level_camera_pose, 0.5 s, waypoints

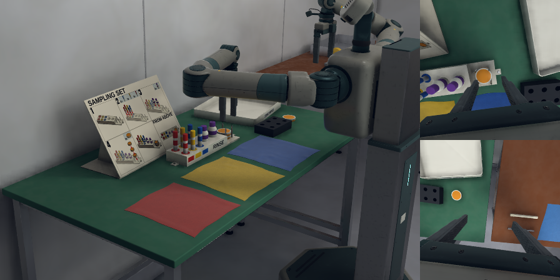R 525 641 2682, 0 100 0, 62 0 79, 128. L 80 799 2318, 0 100 0, 58 0 81, 66. Base. Camera 899, 0 36 93, 100 -1 0
R631660920500600500562500579128 L520700829500600500558500581066 B500500500

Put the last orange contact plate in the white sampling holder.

R631660921500600500562500579128 L555699858500600499558500581072
